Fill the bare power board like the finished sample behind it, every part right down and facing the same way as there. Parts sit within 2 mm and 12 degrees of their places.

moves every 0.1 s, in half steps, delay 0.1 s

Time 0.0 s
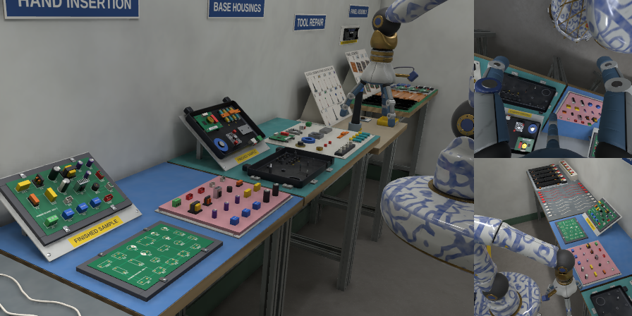C518 R596570575500600499437500422142t500418647i571541647m429541647e639473516

hold
B501503500
B503512500
B506524500
B510535500
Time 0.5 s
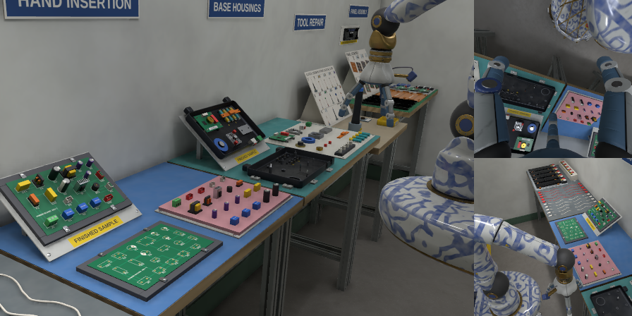C518 R592570572500600499437499422142t500418647i571541647m429541647e635473513

B513545500
B514551500
B515556499
B516558499
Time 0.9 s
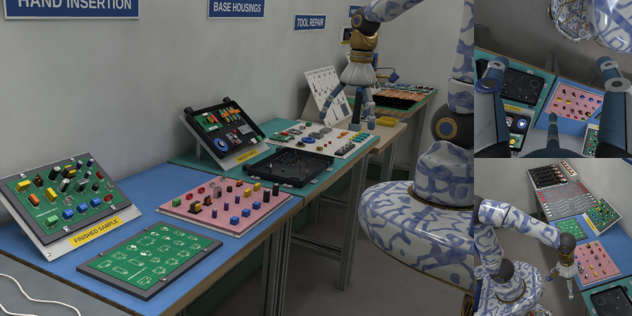C518 R574570560500600499437500422142t500418647i571541647m429541647e618473500

B516557500
B514552500
B512545500
B510537500
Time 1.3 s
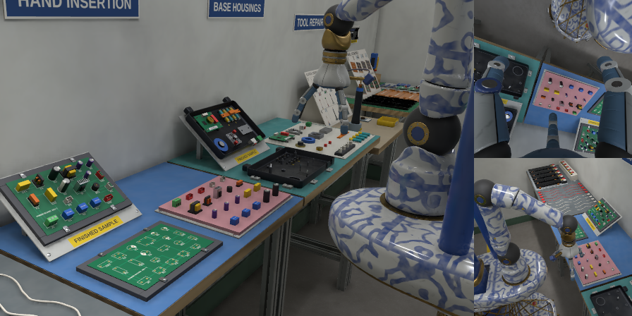C518 R555570546500600500437500422142t500418647i571541647m429541647e599473487

B507526500
B504515500
hold
hold
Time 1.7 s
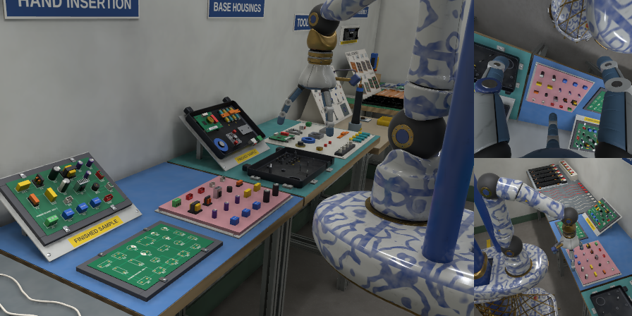C518 R549570542500600500437500422142t500418647i571541647m429541647e593473482

hold
hold
hold
hold
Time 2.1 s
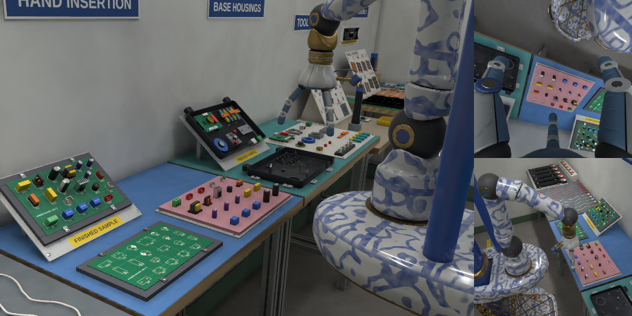C518 R549570542500600499437500422142t500418647i571541647m429541647e593473483

R498502502500504500500t500503500i498499500m502499500
R494506504500510500500t500508500i493496500m507496500
R490514508500518500500t500512500i490494500m510494500
R485520513500526500500t500510500i491495500m509495500
R481526517500536500500t500508500i491495500m509495500
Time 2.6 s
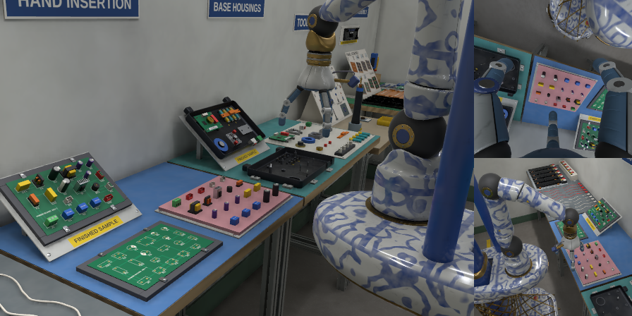C518 R548572543500600499430500429127t500428647i562536647m438536647e590473486

R477532519500544500500t500506500i491495500m509495500
R473534521502548500500t500505500i491495500m509495500
R473536521502550500500t500506500i491495500m509495500
R473536521500550500500t500507500i491495500m509495500
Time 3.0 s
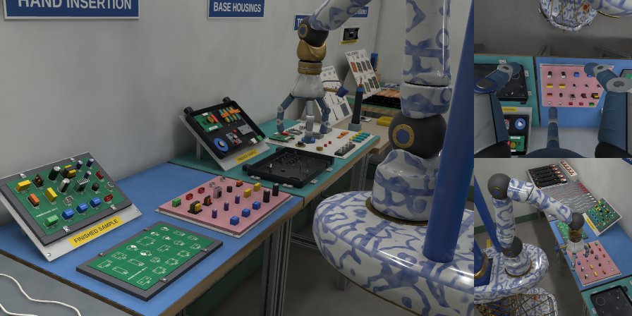C518 R543579547501600500411500455106t500437647i552530647m448530647e584474493

R473536521500550500500t500507500i491494500m509494500
R473536521502550502500t500508500i490494500m510494500
R473536521502550502500t500508500i490494500m510494500
R473536521502550502500t500508500i490494500m510494500
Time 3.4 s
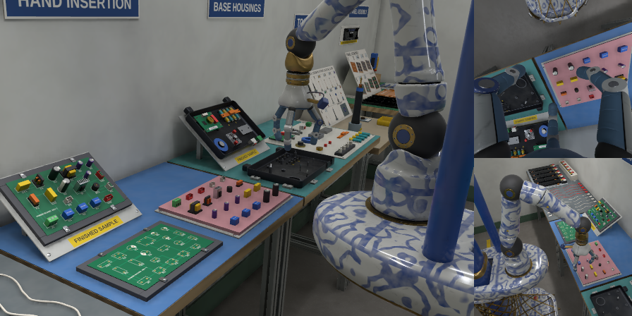C518 R537587552500600500400500490082t500446647i541523647m459523647e576477501

R473534523500548500500t500508500i489494500m511494500
R473534521500548500500t500510500i489494500m511494500
R473536521502550500500t500512499i489494499m511494499
R473536521502550502500t500512499i488493499m512493499
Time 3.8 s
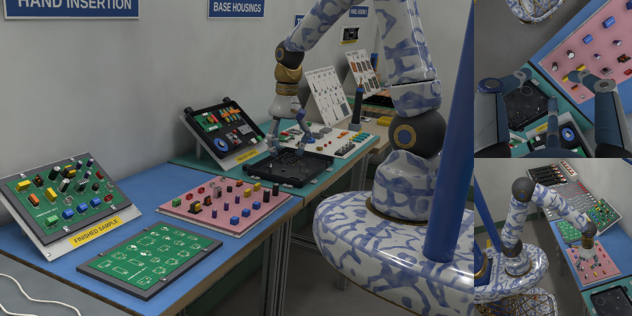C518 R531594556501600499403501526056t500457647i528516647m472516647e568481507

R473536521500550502500t500512500i489493500m511494500
R475534523500550500500t500512500i494496500m506497500
R475534521502548500500t500511500i495497500m504497500
R473536521502548502500t500512500m503498500
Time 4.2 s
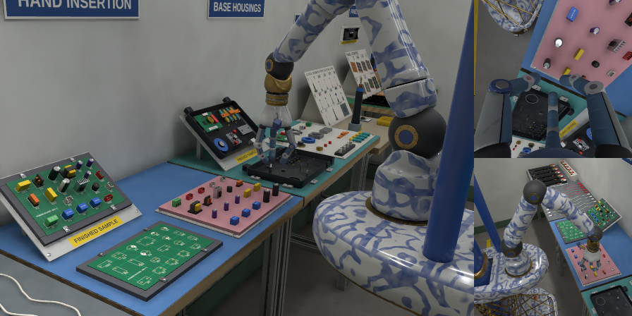C518 R525602561501600499420501559029t500473647i517510647m483510647e560486513

R473536521502546502500t500502499i494497498m506496498
R479534519502540500500t500510496i484491492m516491492
R485532513500532500500t500504500i500501500m500501500
R488528509500522502500t500507498i494497497m506497497
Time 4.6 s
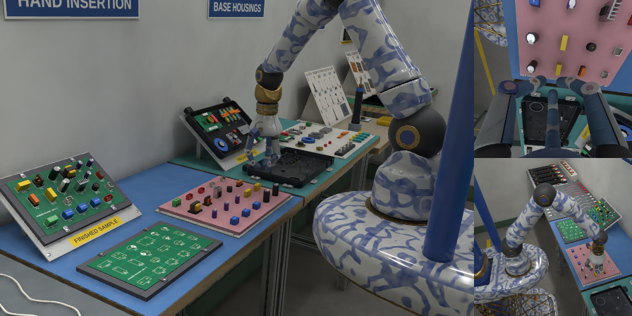C518 R520610565501600500442501582007t500483644i507504643m492504643e553492517

R494524506502512502500t500497502i507504503m493504503
R496516502502506500500t500498502i506503503
R498508500500502500500t500498502m494503503
hold
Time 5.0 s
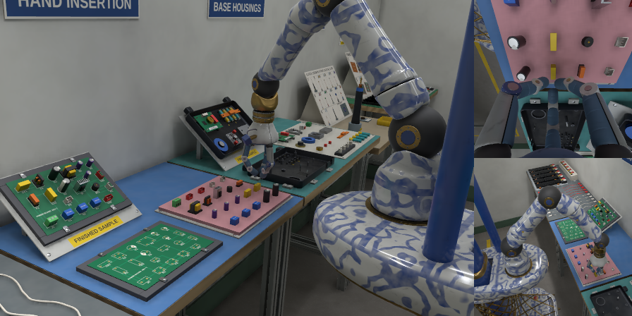C518 R519614566501600500450501586015t500483646i513507646m487507645e550494518

hold
hold
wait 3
R502510500
R502520498500502500500
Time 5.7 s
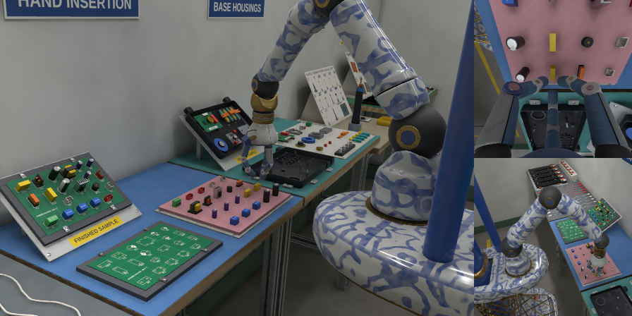C518 R519615566500600500449500586018t500483647i515508647m486508647e550494519

R500528498
R500530500t500503500i497498500m502499500
R500526500t500505500i495497500m504498500
R500518500t500505500
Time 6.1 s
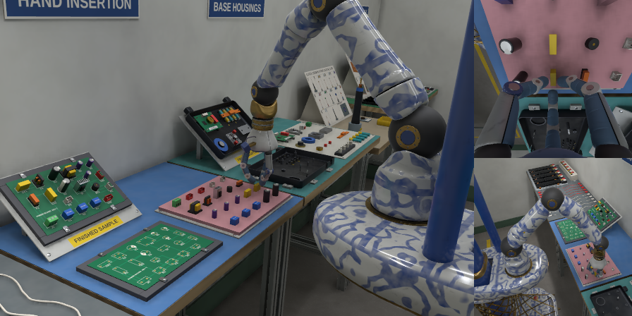C518 R519621566500600500450501587015t500484647i514508647m486508647e548497521

R500508500t500505500i495497500m504497500
Rt500500499i499499499m504497500
Rt500502499i497498498m501499499
Rt500505497i494496496m504498497
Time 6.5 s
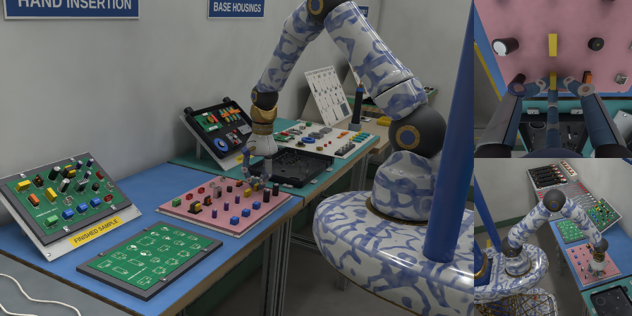C518 R519622566500600500450501587010t500486647i511507648m490506647e548498521

Ri494496497
Rt500505498
hold
R500494500
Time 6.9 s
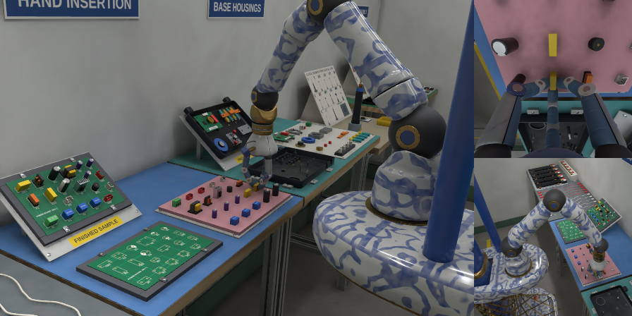C518 R519622566500600500450501587009t500488647i511507647m490506646e548498521

R500484498
R493470488500496500500
R485460475500490500500
R470466453500480500500
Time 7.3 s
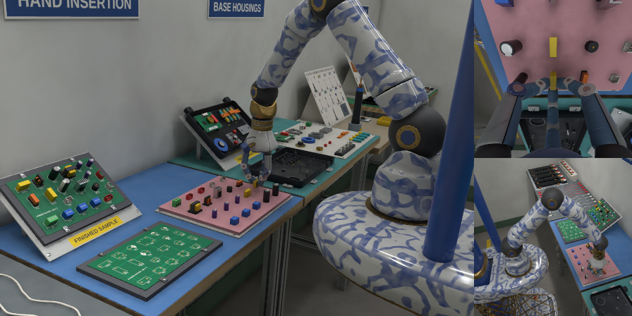C518 R517617563500600500447500585009t500488647i511507647m490506646e549494518

R455480432500470500500
R440492411500460500500
R434498399500456500500
R431500393498454500500
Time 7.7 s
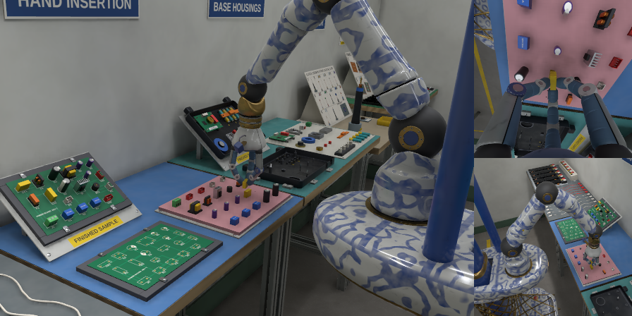C518 R506614546500600500427500568009t500488647i511507647m490506646e547491509

R431500393498454500500
R431498395500454500500i495495497
R429498393500454500500
R431500393498456500500
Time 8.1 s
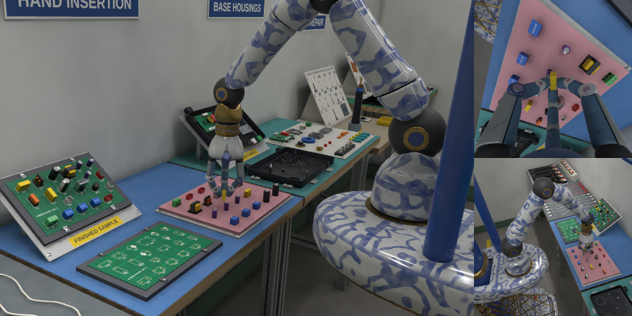C518 R492614523501600500408500540009t500488647i511507647m490506646e543492500

R431500395498456500500
R431500395500454500500
R431500393500454502500
R431500395498456502500
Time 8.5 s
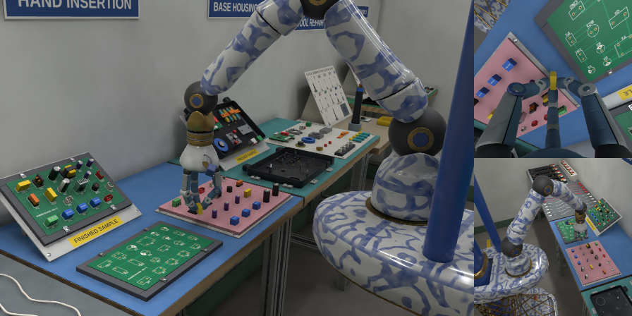C518 R478614500501600500400501508009t500488647i511507647m490506646e536495492

R431500395498456500500
R431500395500454500500e462534456
R431500393500454502500
R433502397500456502500
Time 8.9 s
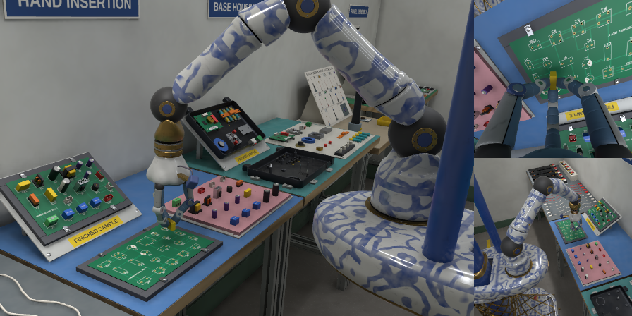C518 R464614477501600500403501475009t500488647i511507647m490506646e528502483

R440506407500460500500
R451514424498468500500
R466520445498476502500
R481518471500486502500
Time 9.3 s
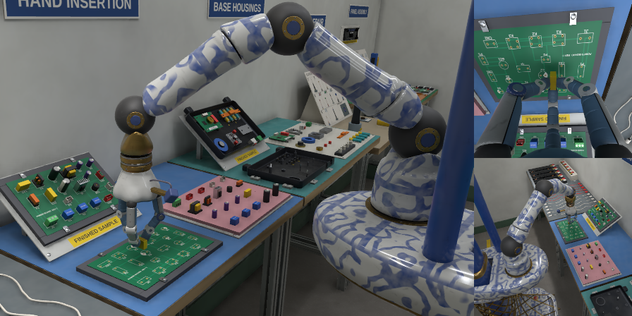C518 R453617461501600500412501452009t500488647i511507647m490506646e521512477

R491514488500494502500
hold
Ri495494497m503499499
hold
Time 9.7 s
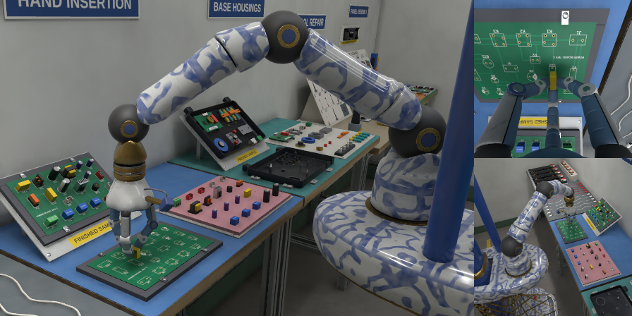C518 R452619459500600500414500450009t500488647i511507647m490506646e520514476

hold
hold
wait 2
R502508500500502500500
R504514500498504500500
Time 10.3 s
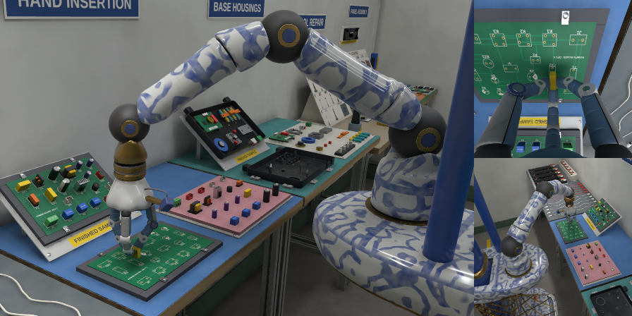C518 R452619459500600500413500450009t500487647i511506647m490506646e520514476

R504514502
R502510502
R502506500
hold
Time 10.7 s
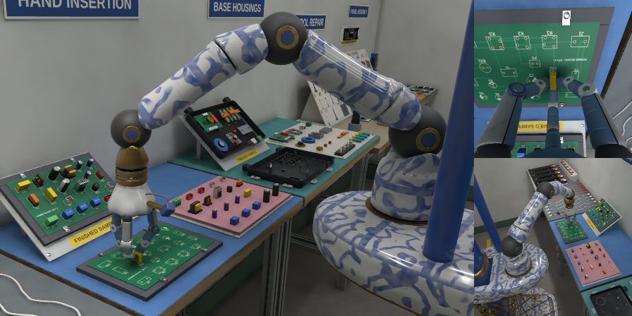C518 R453622460500600499413500451009t500487647i511506647m490506646e519515476

hold
hold
R498502500
R498504500t500503499i496496498m502499499
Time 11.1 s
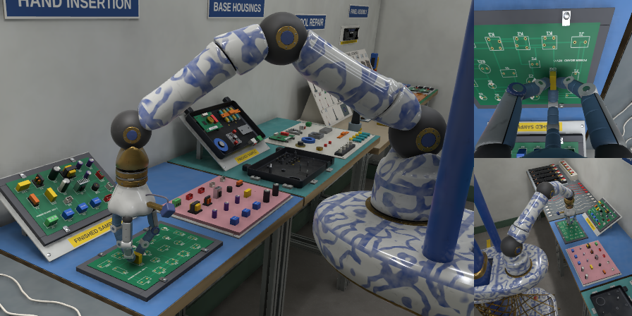C518 R453622459500600499413500451009t500487647i511506647m490506646e519515476

Rt500501500i499499500m501500500
Rt500499500i501500500m499500500
Rt500499500i501501500m499501500
Rt500498500i502501500m498501500
Rt500497500i502501500m497502500
Ri502501500
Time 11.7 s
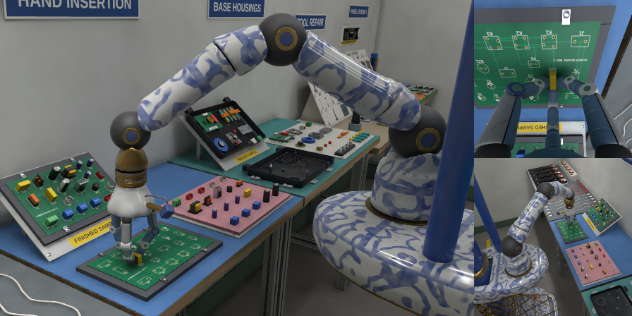C518 R453622460500600499413500451013t500485647i513508648m489507647e519516476

hold
Ri501500499
hold
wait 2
R500488500
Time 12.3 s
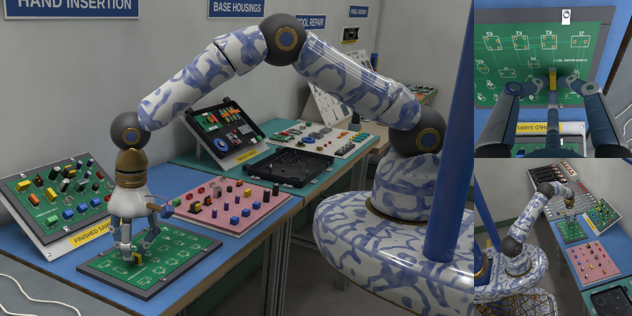C518 R452622459500600499413500451017t500483647i514508647m486508647e519516476

R500474502
R506460510500506500500
R517454523500512500500m499500500
R532466549500522500500
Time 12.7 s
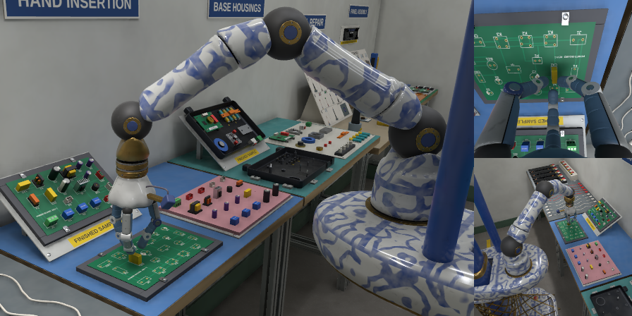C518 R454615462500600499411499455017t500483647i514508647m486508647e522510478

R545486570500532498500
R556498588500542498500
R564500599500548498500
R571500605500550500500
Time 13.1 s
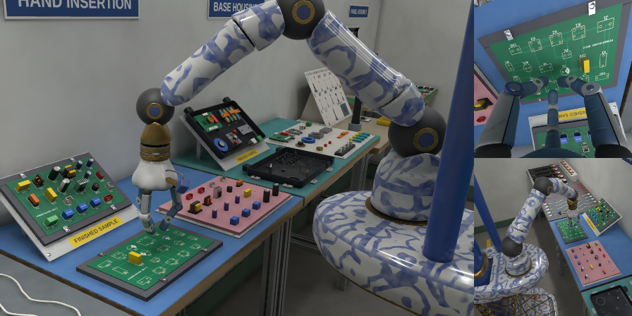C518 R465614479500600499402500482017t500483647i515508647m486508647e530501485

R571500605500550498500
R569500605500550498500
R569500605500550498500
R571500605500550498500
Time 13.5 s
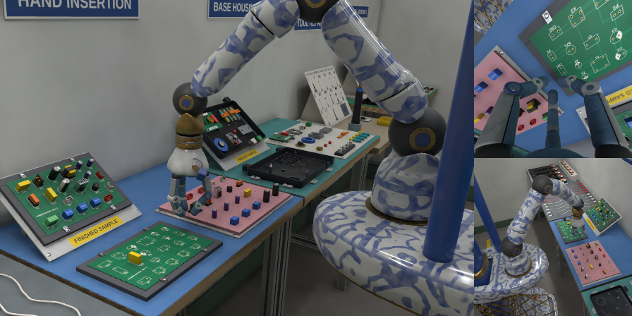C518 R479614502500600499402500519017t500483647i515508647m485508647e537494493

R569498603502550498500
R569500605502550498500
R569500607500550500500
R569500607500550500500
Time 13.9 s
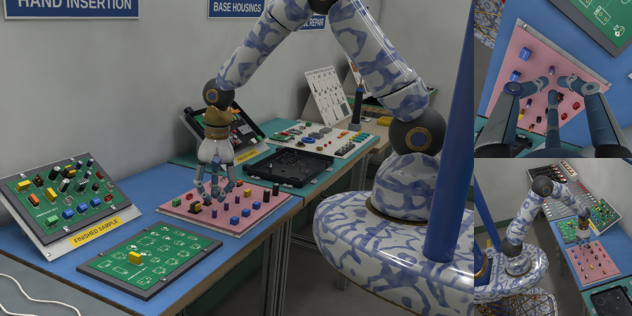C518 R493614524500600499415501553017t500483647i515508647m485508647e543491500

R569500605502550498500
R566502599502548498500
R562506593500544500500
R551512576500536500500
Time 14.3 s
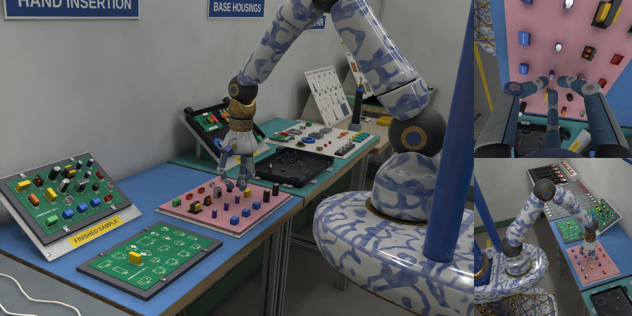C518 R507614545500600499439501579017t500483647i515508647m485508647e548491509

R534518555502526500500
R517518529502514500500
R509514514
R502508504500502500500
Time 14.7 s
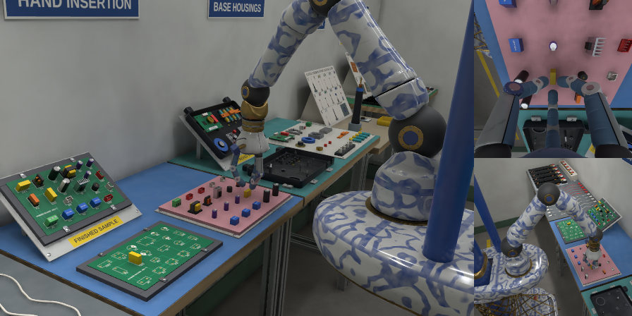C518 R512618553500600499449501586017t500483647i515508647m485508647e547493514

hold
hold
hold
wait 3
R500510500
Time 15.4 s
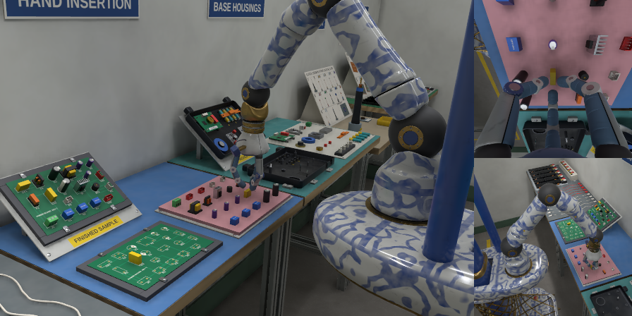C518 R512618553500600499450501586017t500483647i515508647m485508647e547494514

R502520500t500504500i498499500m503499500
R502520500t500506499i496498500m504498500
R500514500t500506499i496498500m504498500
Ri495497500m505497500
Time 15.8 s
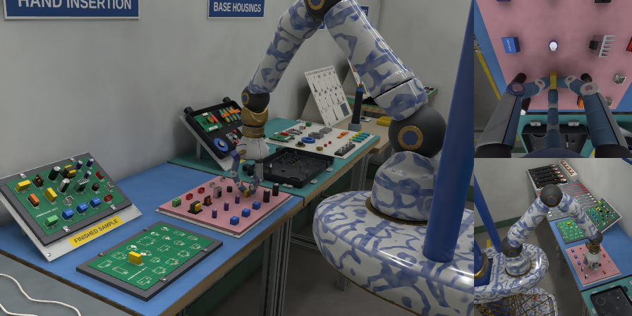C518 R512622553500600499450501586011t500488647i512508647m488507647e546496515

Rt500499500i500500499m505497500
Rt500503499i496497498m503498498
Rt500504498i495496497m504498497
Rm502499497
hold
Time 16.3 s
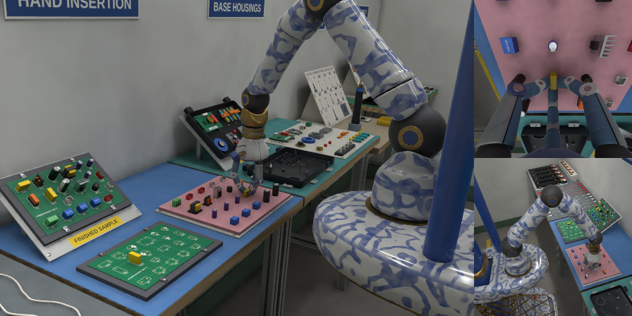C518 R512622553500600499450501586009t500488647i512507647m490506646e545496515

hold
R500492500
R500484498
R491470488
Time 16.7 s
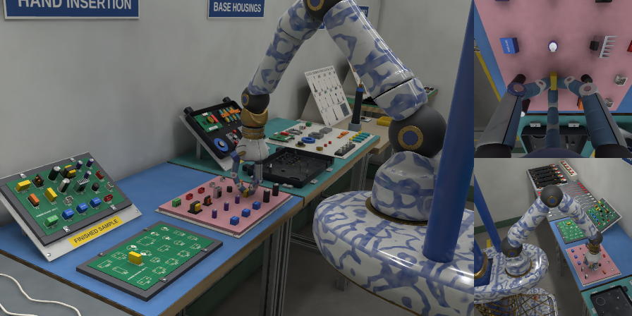C518 R512621553500600499450501586009t500488646i512507647m490506646e546495515

R481460475
R464460452
R447468430
R430482409
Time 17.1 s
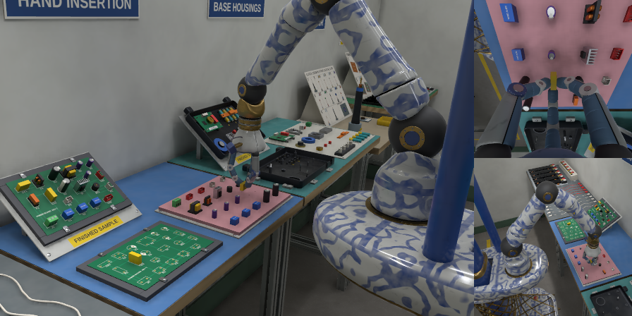C518 R507614546500600499450501586009t500488646i512507647m490506646e546491507

R421494397e467504439
R417500393
R417500393
R417500391
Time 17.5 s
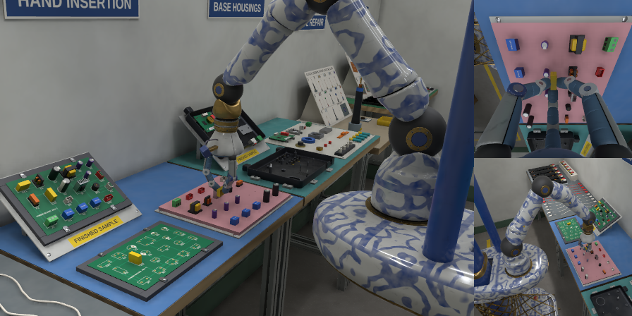C518 R490612524500600499450501586009t500488646i512507647m490506646e540493494

R417500391
R417498393i496495498m502499500
R417498393
R419500391
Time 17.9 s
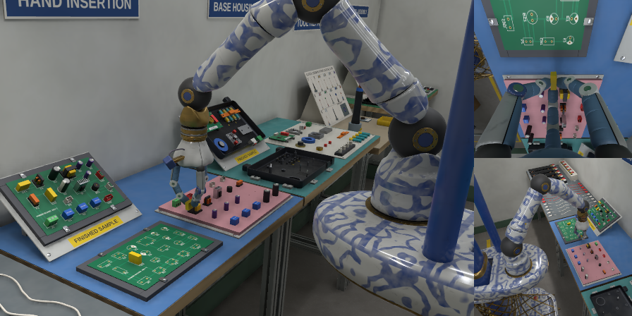C518 R473612501501600499450501586009t500488646i512507647m490506646e532498483

R419500391
R417500393
R417502393
R421506397
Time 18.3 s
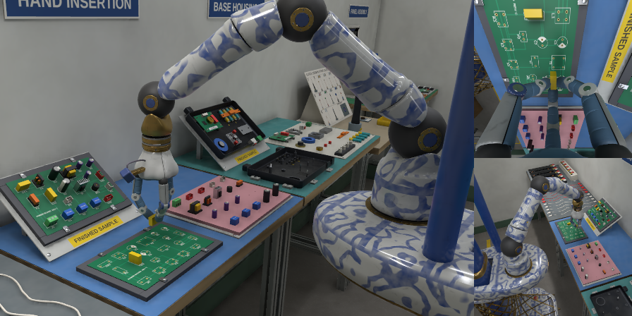C518 R456612478501600499450501587009t500488646i512507647m490506647e524509472

R428512401
R441524422
R458532444
R477528471
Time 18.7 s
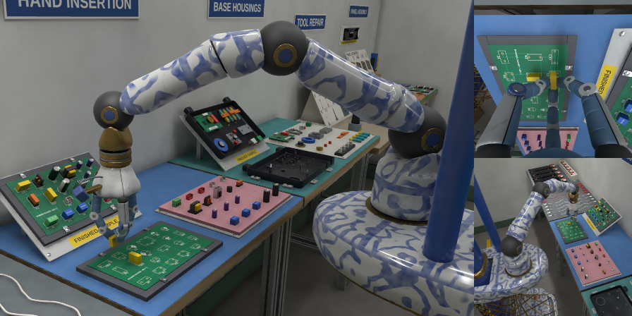C518 R443616460501600499450501587009t500488646i512507647m490506647e517524465

R491520488
hold
hold
hold
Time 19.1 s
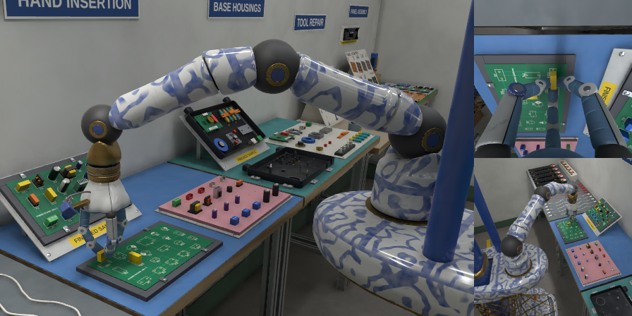C518 R441620457501600499450501587009t500488646i512507647m490506647e516526465

hold
hold
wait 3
R500504500500502500500
R500510502500504500500
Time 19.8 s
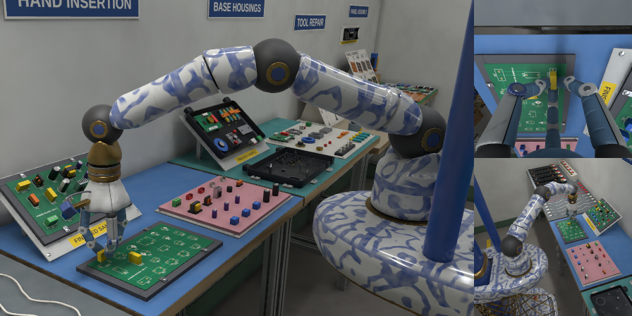C518 R441620457500600499450501587009t500488646i512507647m490506647e516526465

R500512502
R500510500
hold
hold
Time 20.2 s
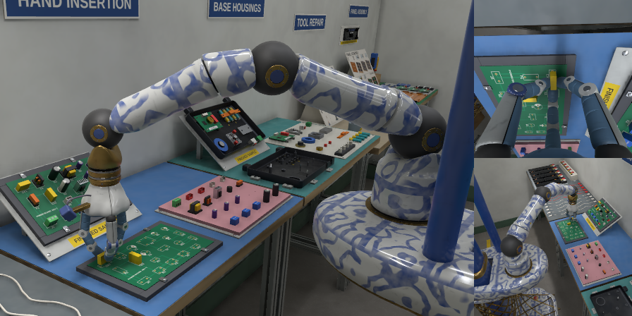C518 R441622457500600499451501587009t500488646i512507647m490506647e515527465

hold
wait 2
R502498500
R502494500
hold
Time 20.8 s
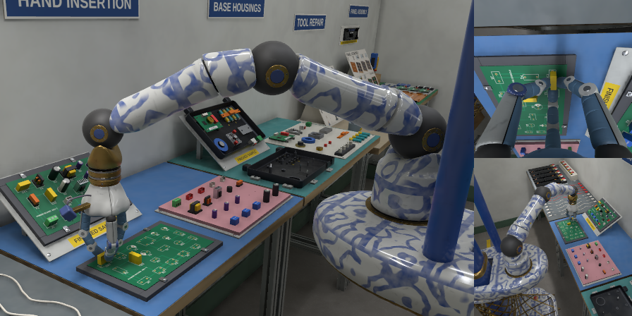C518 R441621457500600499451501587009t500488646i512507647m490506647e516527465

R500498500
R500504500
R500508500
hold
